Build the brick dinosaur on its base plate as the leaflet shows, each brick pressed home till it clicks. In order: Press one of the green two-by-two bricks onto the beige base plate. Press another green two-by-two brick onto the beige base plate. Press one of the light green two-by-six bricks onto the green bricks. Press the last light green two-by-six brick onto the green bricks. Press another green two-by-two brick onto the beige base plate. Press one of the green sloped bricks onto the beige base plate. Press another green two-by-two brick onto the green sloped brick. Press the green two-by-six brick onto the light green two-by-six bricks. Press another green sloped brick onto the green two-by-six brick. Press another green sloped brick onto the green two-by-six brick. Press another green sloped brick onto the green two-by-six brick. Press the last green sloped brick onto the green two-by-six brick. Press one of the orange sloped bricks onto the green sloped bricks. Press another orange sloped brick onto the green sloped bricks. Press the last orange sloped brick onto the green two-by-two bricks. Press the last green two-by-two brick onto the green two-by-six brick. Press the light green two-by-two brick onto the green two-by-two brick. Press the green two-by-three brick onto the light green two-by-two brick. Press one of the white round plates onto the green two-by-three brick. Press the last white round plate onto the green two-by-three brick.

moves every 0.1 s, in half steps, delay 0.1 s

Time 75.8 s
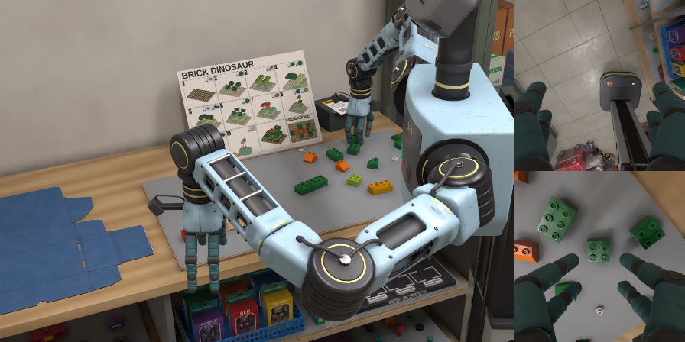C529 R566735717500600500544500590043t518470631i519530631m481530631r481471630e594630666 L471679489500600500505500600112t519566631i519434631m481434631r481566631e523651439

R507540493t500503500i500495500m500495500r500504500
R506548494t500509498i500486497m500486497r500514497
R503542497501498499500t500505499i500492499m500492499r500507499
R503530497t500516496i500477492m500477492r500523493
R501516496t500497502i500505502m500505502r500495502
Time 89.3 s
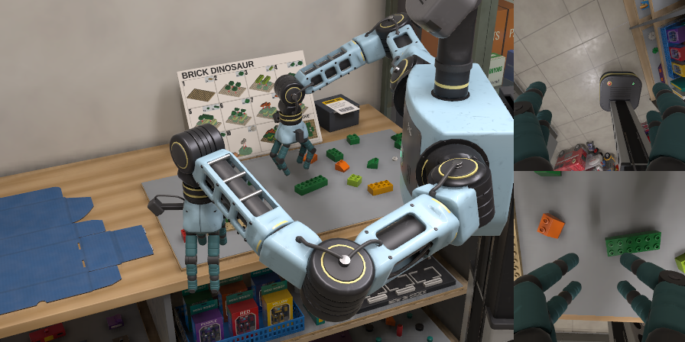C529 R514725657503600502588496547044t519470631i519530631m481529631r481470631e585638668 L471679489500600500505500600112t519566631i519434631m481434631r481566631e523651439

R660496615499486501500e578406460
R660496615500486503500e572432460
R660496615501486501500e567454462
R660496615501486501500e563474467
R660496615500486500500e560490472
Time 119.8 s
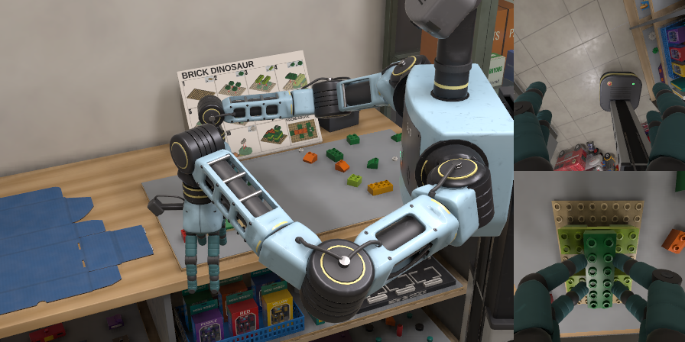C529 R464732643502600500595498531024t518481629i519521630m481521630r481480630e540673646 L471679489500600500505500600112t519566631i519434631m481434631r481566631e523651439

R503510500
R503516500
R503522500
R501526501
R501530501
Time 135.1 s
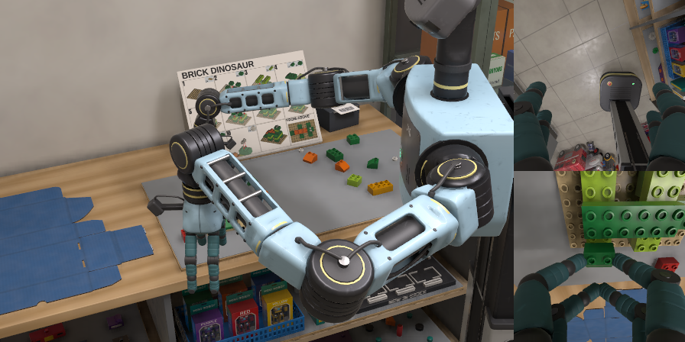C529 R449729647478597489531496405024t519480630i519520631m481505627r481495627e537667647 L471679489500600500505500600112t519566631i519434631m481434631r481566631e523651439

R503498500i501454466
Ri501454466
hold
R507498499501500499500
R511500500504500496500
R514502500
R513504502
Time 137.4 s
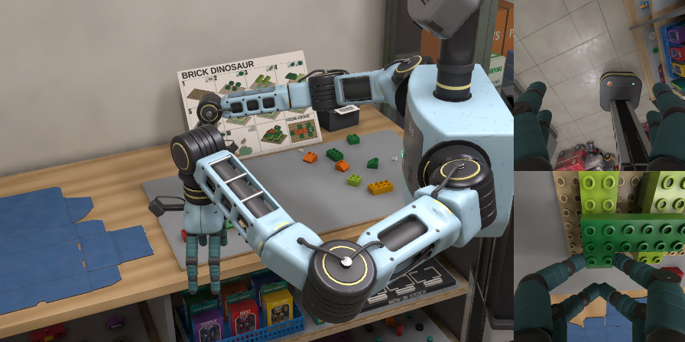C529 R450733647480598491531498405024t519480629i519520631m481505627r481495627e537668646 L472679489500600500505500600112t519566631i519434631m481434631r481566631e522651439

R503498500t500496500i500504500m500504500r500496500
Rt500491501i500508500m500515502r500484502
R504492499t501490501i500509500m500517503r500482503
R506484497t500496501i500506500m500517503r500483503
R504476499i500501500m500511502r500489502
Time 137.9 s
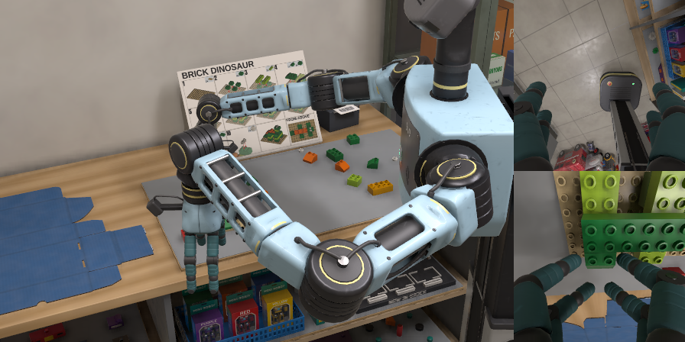C529 R450733647480598491531498405037t518473630i519527631m481513628r481487628e538668647 L471679489500600500505500600112t519566631i519434631m481434631r481566631e523651439

R503464500m500507501r500493501
R504454499t500500501i500499500m500505501r500495501
R516448504500502500500t500499500
R535448513501504499500
R572462527501510496500
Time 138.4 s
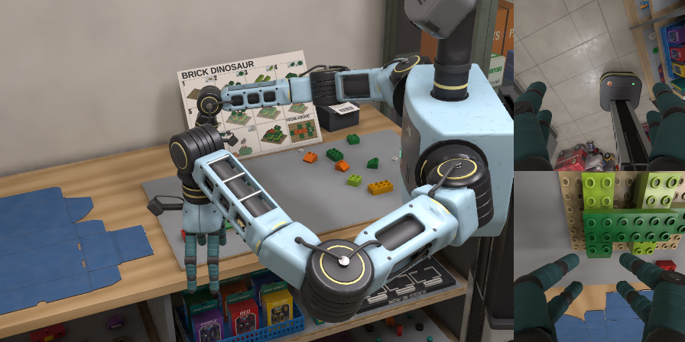C529 R451727647480598491531498405043t518470631i519530631m481529631r481471631e539665649 L471679489500600500505500600112t519566631i519434631m481434631r481566631e523651439

R609476542501514493500r500499500
R640490554501518493500
R659496562500520492500
R669498567501522490500
R673498568500522489500
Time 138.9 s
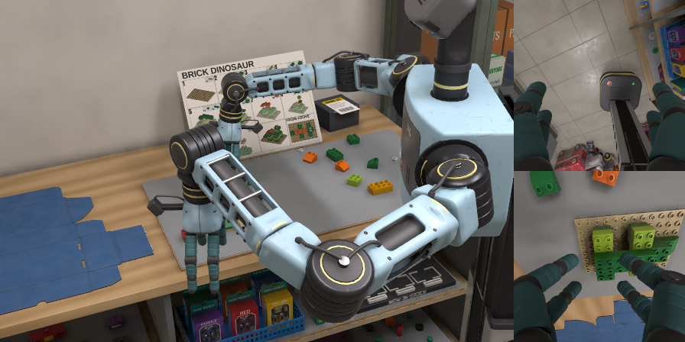C529 R470722656481598495522499402044t518470631i519530631m481529631r481470631e557660662 L471679489500600500505500600112t519566631i519434631m481434631r481566631e523651439

R675498567500522489500
R675498567500522489500
R675498567500524489500
R675498567500524489500e602400487
R673498568499524487500e592408477
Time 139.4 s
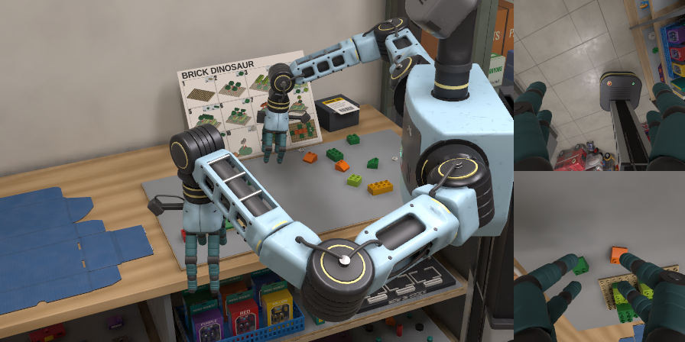C529 R500722668486599498508499400044t518470631i519530631m481530631r481470631e583641668 L471679489500600500505500600112t519566631i519434631m481434631r481566631e523651439

R673498568500524489500e587416468
R675500569499524487500e577424464
R675504569500524489500e570438462
R673520568499524490500e557456467
R671540568499524490500e545476475
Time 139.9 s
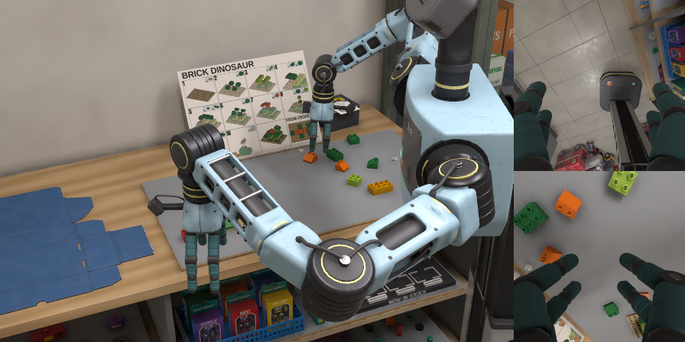C529 R537722684494600500491499400044t518470631i519530631m481530631r481470631e601624663 L471679489500600500505500600112t519566631i519434631m481434631r481566631e522651439

R659560562499522490500e530498488
R641568555500518492500
R604564540501514493500
R568552526
R537534512
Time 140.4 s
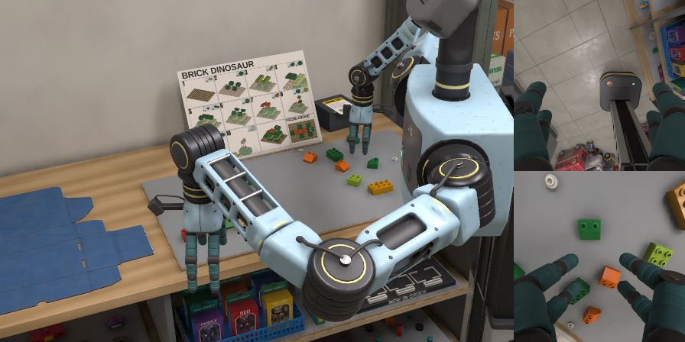C529 R566733696499600499477499403044t518470631i519530631m481530631r481470631e607623660 L472679489500600500505500600112t519566631i519434631m481434631r481566631e522651439

hold
hold
hold
hold
hold
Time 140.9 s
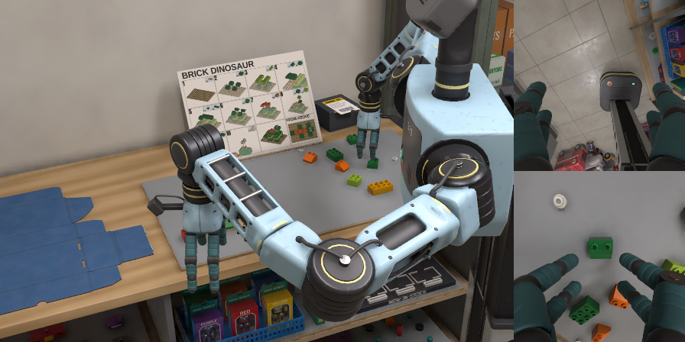C529 R571737697500600500475500403044t518470631i519530631m481530631r481470631e606625661 L471679489500600500505500600112t519566631i519434631m481434631r481566631e522651439

hold
hold
R500498497
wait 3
R504512496
R506524494i500499500m500499500r500501500
R506534494t500505499i500492498m500491498r500509498
R504536496t500504500i500496500m500497500r500504500
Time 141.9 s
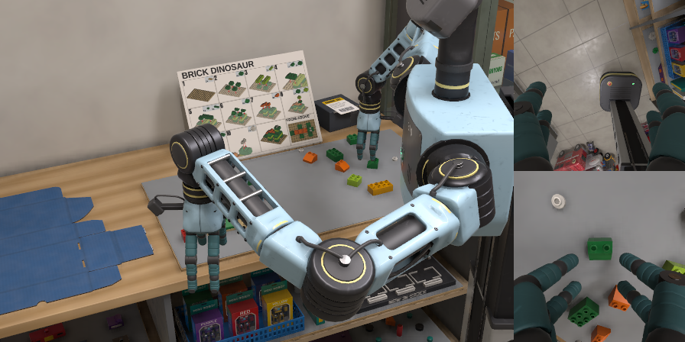C529 R571739697500600500475500403044t518470631i519530631m481529631r481470631e606626661 L471679489500600500505500600112t519566631i519434631m481434631r481566631e522651439

R503530497t500510498i500485497m500485496r500515496
R501520496t500501501i500501501m500501501r500499501
hold
R503504497
hold
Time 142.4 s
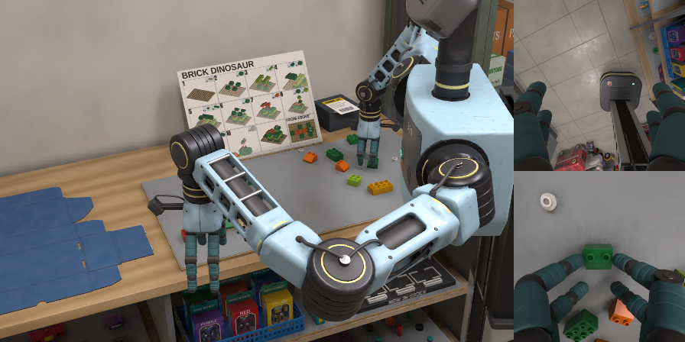C529 R571744697500600500475500403030t518476630i519522630m481521630r481479630e603628663 L471679489500600500505500600112t519566631i519434631m481434631r481566631e522651439

Rt500506500i500495500m500494500r500506500
Rt500512500i500488500m500488500r500512500
Rm500489500
Rt500508497i500487496m500488496r500512496
Rt500519490i500469484m500474485r500525485
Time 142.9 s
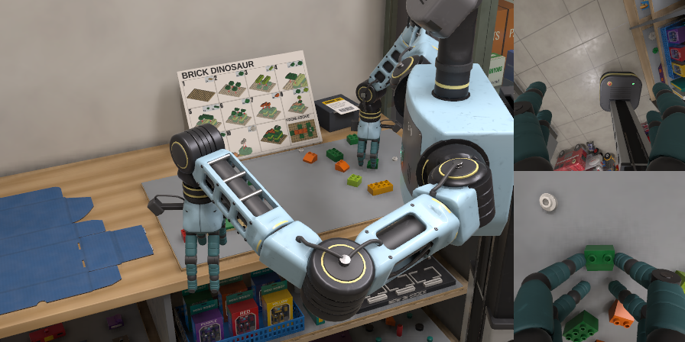C529 R571745697500600500475500403027t518479632i519522632m481517631r481483631e603628663 L471679489500600500505500600112t519566631i519434631m481434631r481566631e522651439

Rt500530482i500456470m500463472r500536473
Rt500531483i500455469
Rt501533483i500454468m500471478r500529479
hold
hold
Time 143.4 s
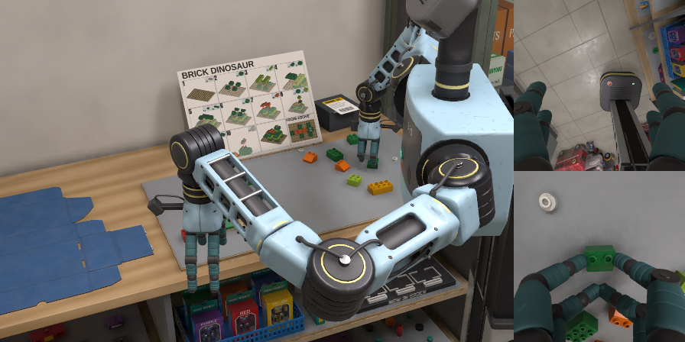C529 R571745697500600500475500403024t518481630i519521631m481505625r481495625e603629663 L471679489500600500505500600112t519566631i519434631m481434631r481566631e522651439

R500486497t500532483
R496472496
R477448486500496500500
R451428473500494500500
R413412451499488499500e509466486
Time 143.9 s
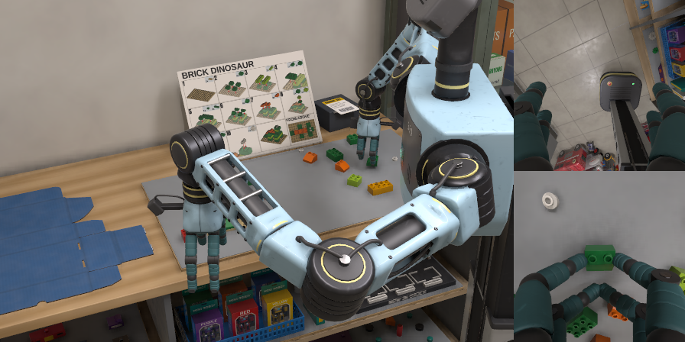C529 R571742697500600500475500403024t519481630i519521631m481505626r481495626e604626662 L471679489500600500505500600112t519566631i519434631m481434631r481566631e522651439

R379404431497484500500
R354408417497480500500
R341418410497476500500
R334442405497476500500
R330464404499476501500
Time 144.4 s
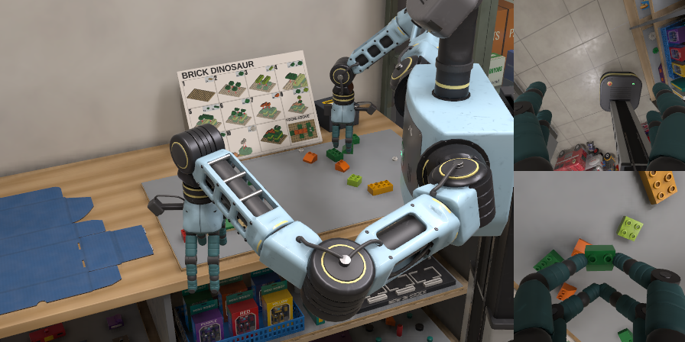C529 R548724684501600499486499401024t519481630i519521631m481505626r481495626e603622661 L471679489500600500505500600112t519566631i519434631m481434631r481566631e522651439

R330482404497476503500
R330490404497476503500
R330496404497476503500
R331498402497478503500t500531484i501453467r500528478
R331498402499478501500e353642485
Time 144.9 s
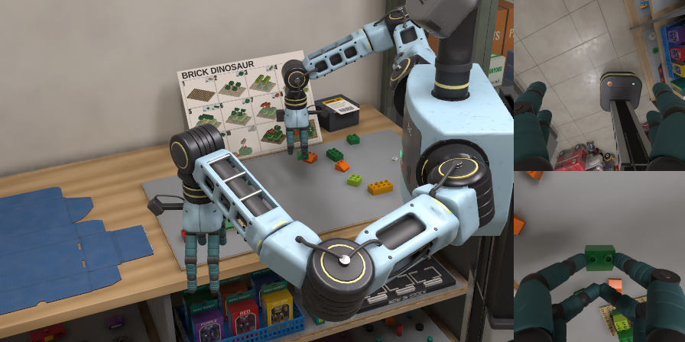C529 R517720667501600498501498400024t519481630i519521631m481505626r481495626e585638668 L471679489500600500505500600112t519566631i519434631m481434631r481566631e522651439

R331498402499478501500
R328496402499476501500
R330496401500476503500
R334496402500476503500
R342498408501478501500
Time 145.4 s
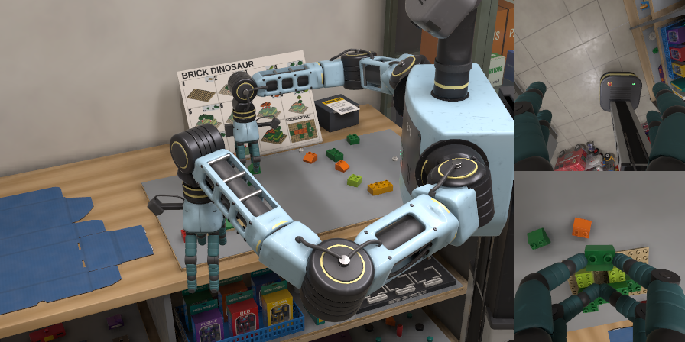C529 R481720647502600495518495402024t519481630i519521631m481505626r481495626e556662661 L471679489500600500505500600112t519566631i519434631m481434631r481566631e523651439

R368498420501480501500
R397500438503484503500
R437514461
R469528480i501453466
R490542496
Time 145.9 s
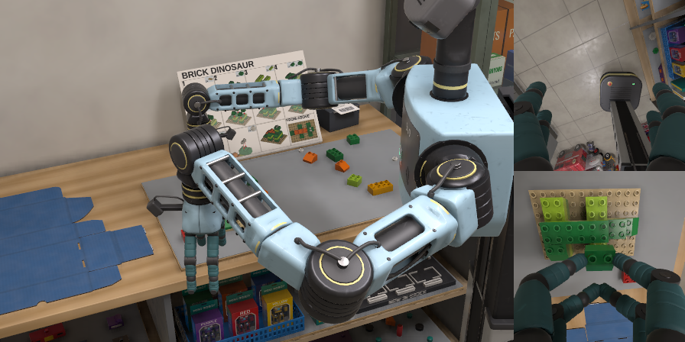C529 R455721632503600495530494405024t519481630i519521631m481505626r481495626e531665641 L471679489500600500505500600112t519566631i519434631m481434631r481566631e523651439

R499550501i501453466
R501548501i501453466
R501540501i501453466
R503524500i501453466
Ri501453466
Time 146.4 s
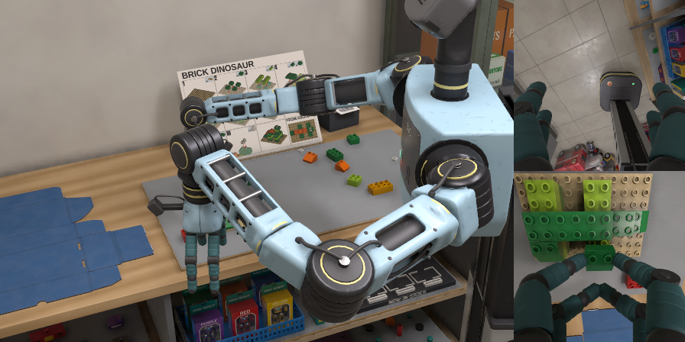C529 R454729631502600496530495405024t519481630i519521631m481505626r481495626e529668638 L471679489500600500505500600112t519566631i519434631m481434631r481566631e523651439

Rt499531485i501453466
Ri502453466
Ri502453466
Ri502453466
Ri502453466
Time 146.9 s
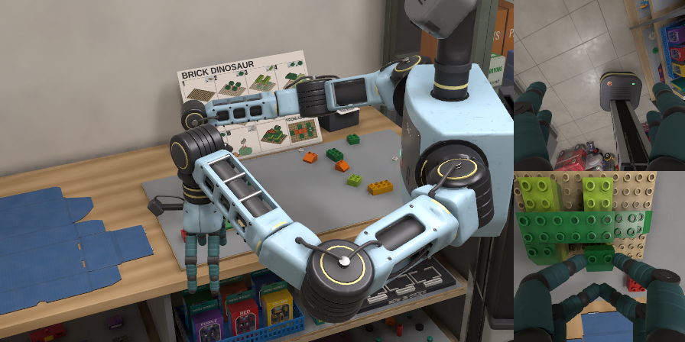C529 R454731631502600496531496405024t518480630i519521631m481505626r481495626e530668638 L471679489500600500505500600112t519566631i519434631m481434631r481566631e523651439

Ri502453466
Ri502453466
Ri502453466
Ri501453466
Ri501453466
Ri501453466
Ri501453466
Ri501453466
Ri501453465
R507500501t501531485i501453465
R511504503500502500500i501453465
R513508502500504497500i501453465
R510508501i501453465
R507508501i501453465
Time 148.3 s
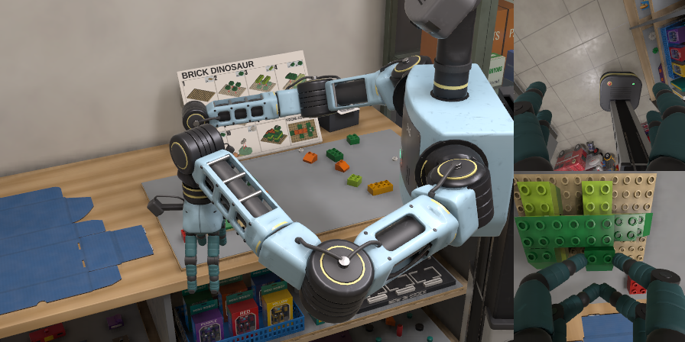C529 R455732632502600496530496405024t519480630i519521631m481505626r481495626e530669638 L471679489500600500505500600112t519566631i519434631m481434631r481566631e523651439

R506510500500500500500i501453465
R504514501i501453465
R504518501i501453465
R503522500i501453465
R501524501i501453465
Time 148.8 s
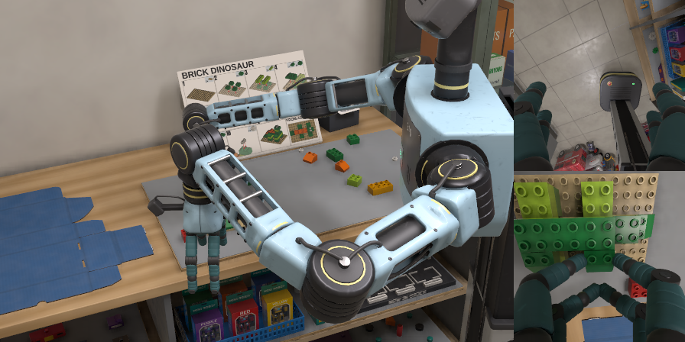C529 R455733632502600496529495405024t519480630i519521631m481505626r481495626e530669638 L472679489500600500505500600112t519566631i519434631m481434631r481566631e523651439

R501524501t500531485i502453465
Rt500532483i500454469
hold
hold
R503512500t500525488i500462479m500477484r500522484
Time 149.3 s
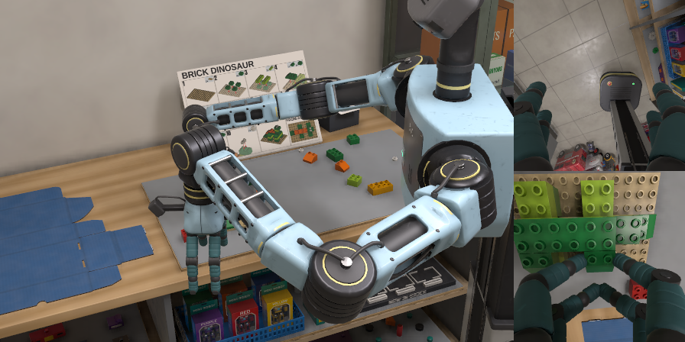C529 R455734632503600496529496404024t518481630i519521631m481505626r481495626e529669636 L472679488500600500505500600112t519566631i519434631m481434631r481566631e523651439

R503504500t500509498i500486496m500492496r500508496
R504502499t500499500i500501500m500501500r500499500
R504498499t500497500i500503500m500503500r500497500
Rt500495500i500504500m500505500r500495500
R504494499t500490501i500508500m500516503r500484503
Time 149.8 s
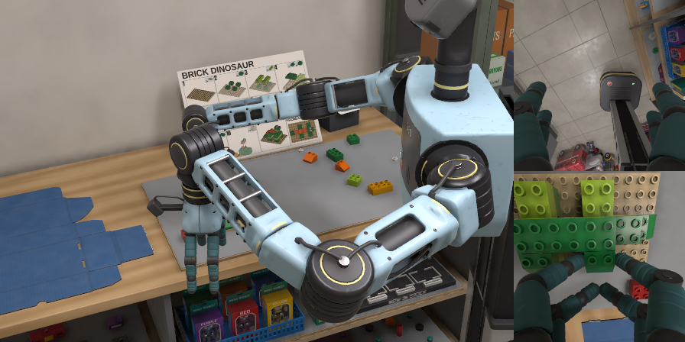C529 R455734632503600496529496404029t518478630i519523631m481507627r481493626e530669637 L471679489500600500505500600112t519566631i519434631m481434631r481566631e522652439

R504482499t500490501i500508500m500518504r500482504
R506470500t500496501i500504500m500516504r500484504
R503448500m500510502r500489502
R504432501t500501500m500507501r500493501
R515424510
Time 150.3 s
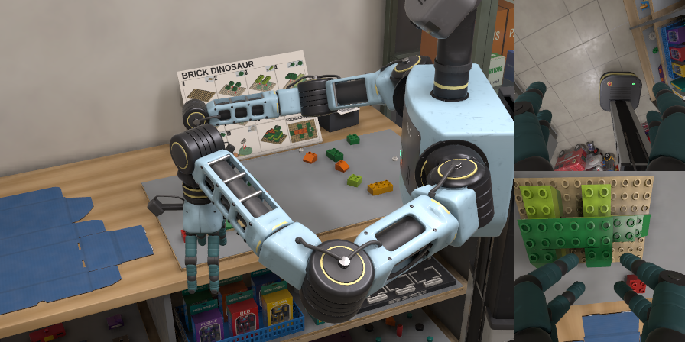C529 R455729632502600496529496404044t518470631i519530631m481526630r481474630e531668639 L471679489500600500505500600112t519566631i519434631m481434631r481566631e523651439

R534428523500504500500
R569448547500508500500
R604468572500512500500
R636486590501516499500
R656492599501518499500
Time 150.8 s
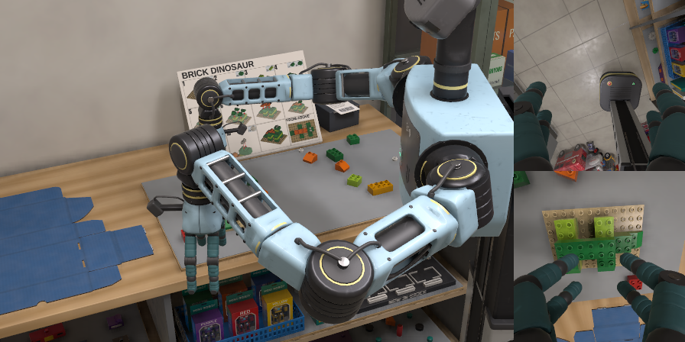C529 R463719638501600497526496404044t518470631i519530631m481529631r481471631e539665649 L471679489500600500505500600112t519566631i519434631m481434631r481566631e523651439

R667496599501520499500
R672498595500520497500
R675498589500520497500
R677498584500520497500
R679496576499520499500
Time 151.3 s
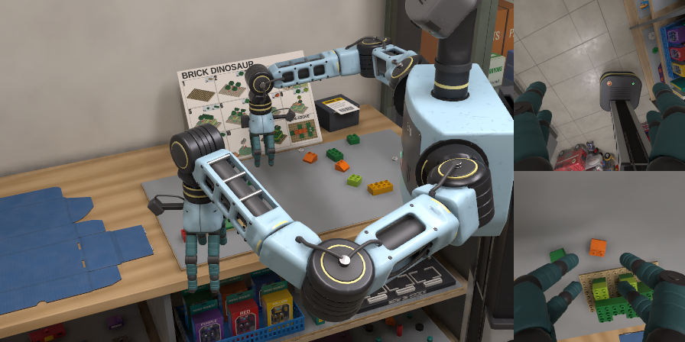C529 R497718659500600498512498401044t518470631i519530631m481529631r481471631e570654667 L471679489500600500505500600112t519566631i519434631m481434631r481566631e523651439

R682496571499522499500e629358486
R683496564499522499500e619368467
R685496560501522499500e611384453
R688496554501522499500e604400443
R688496548501522499500
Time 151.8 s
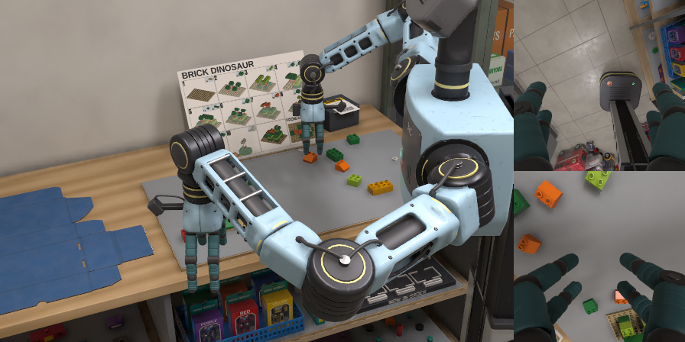C529 R532718673500600498498498400044t518470631i519530631m481529631r481471631e596627665 L471679489500600500505500600112t519566631i519434631m481434631r481566631e523651439

R691498543500522500500
R692498536500522500500
R694502529500522500500e586460424
R695510521501522499500e580474427
R696532514501522499500e567490440
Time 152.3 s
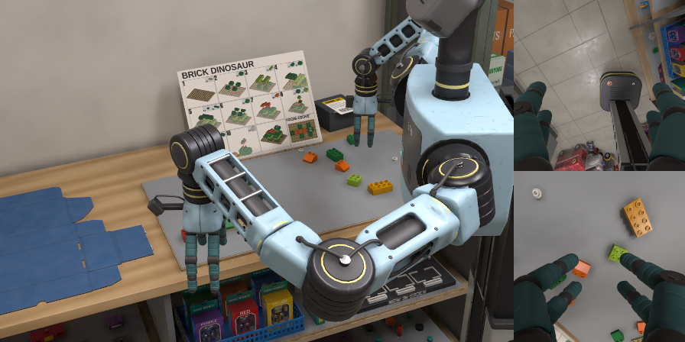C529 R569718681499600499484499401044t518470631i519530631m481529631r481471631e614612651 L471679489500600500505500600112t519566631i519434631m481434631r481566631e522651439

R694556509501520499500e534492464
R682576503501518499500e503498494
R664586501503516497500e487510518
R624578501503512497500e487520527
R583562502e491526525
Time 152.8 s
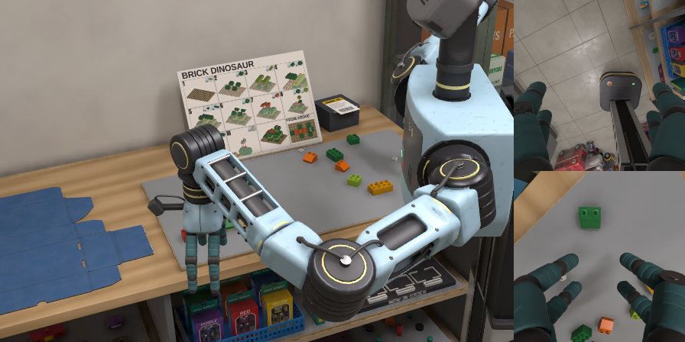C529 R604731683498600499471498404044t518470631i519530631m481529631r481471631e622612645 L471679489500600500505500600112t519566631i519434631m481434631r481566631e522652439

R545538500501504496500e493520518
Re494510511
R510506499
hold
hold
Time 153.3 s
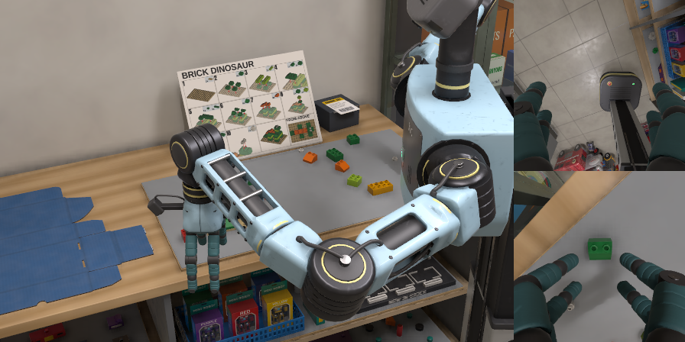C529 R611737683500600500469499405044t518470631i519530631m481529631r481471631e621615648 L471679489500600500505500600112t519566631i519434631m481434631r481566631e522651439

hold
hold
hold
R500500497
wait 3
R503512497501500501500
R503524497501498501500i500499500m500499500
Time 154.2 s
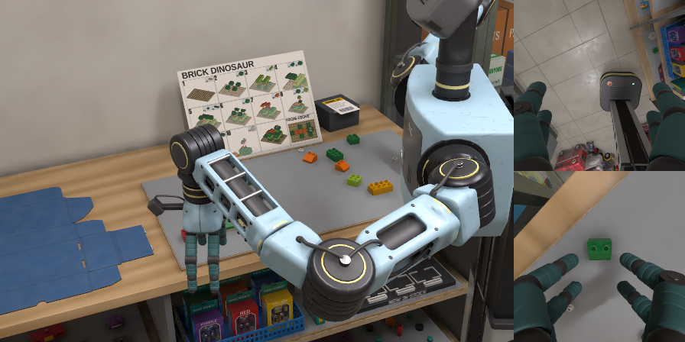C529 R611738683500600500469500405044t518470631i519530631m481529631r481471631e621615648 L471679489500600500505500600112t519566631i519434631m481434631r481566631e522651439

R503534497t500505499i500491498m500492499r500508499
R503536497t500504500i500496500m500497500r500503500
R501530499t500510498i500485497m500486497r500514497
R503520497t500501501i500501501m500501501r500499501
R501510499r500498501
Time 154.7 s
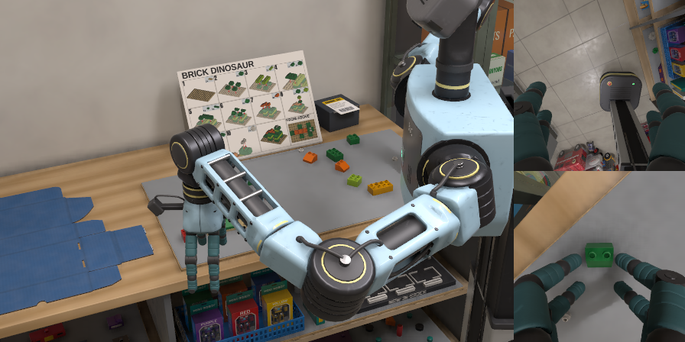C529 R611743683500600500470500405033t518475630i519524630m481524630r481476630e620619651 L471679489500600500505500600112t519566631i519434631m481434631r481566631e522651439

hold
hold
Rt500506500i500494500m500494500r500506500
Rt500505499i500495499m500495499r500504499
Rt500514495i500479493m500479493r500521493
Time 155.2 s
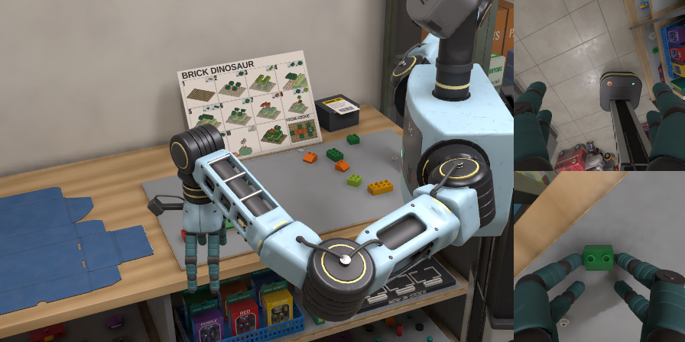C529 R611745683500600500470500405035t518474631i519526631m481526631r481474631e620620652 L471679489500600500505500600112t519566631i519434631m481434631r481566631e522651439

Rt500501500i500499500m500495500r500505500
Ri500501500m500497501
R501500499t500498501m500501503r500498503
Rt500507498i500490497m500494498r500506498
Rt500519492i500470487m500475487r500525487
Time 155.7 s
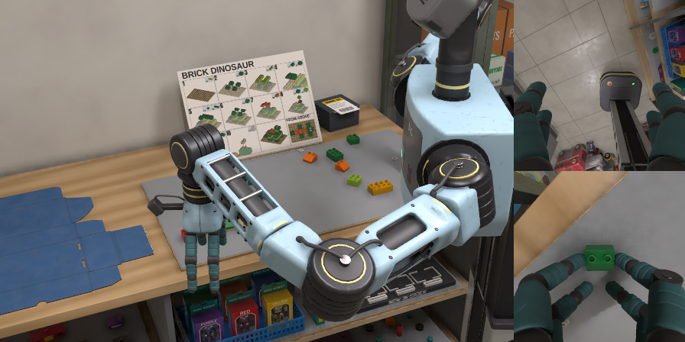C529 R611745683500600500470500405030t518477631i519524631m481515631r481484630e620620652 L471679489500600500505500600112t519566631i519434631m481434631r481566631e522651439

Rt500530485i500457474m500463473r500538474
Rt500531483i500455470m500466473r500534473
Rt500531484i500454469m500469475r500531476
hold
hold
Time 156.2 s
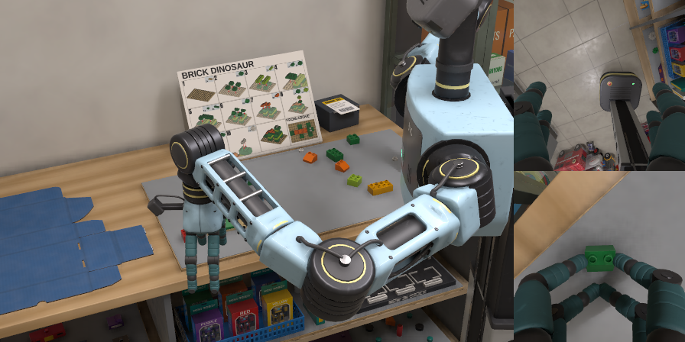C529 R611745683500600500470500405024t518481629i519521631m481505626r481495626e620620652 L471679489500600500505500600112t519566631i519434631m481434631r481566631e522651439

R501486499
R500468500
R493444499501494501500
R479422501501484501500
R442412501500458500500e483436472
R404410502499428501500e475442480
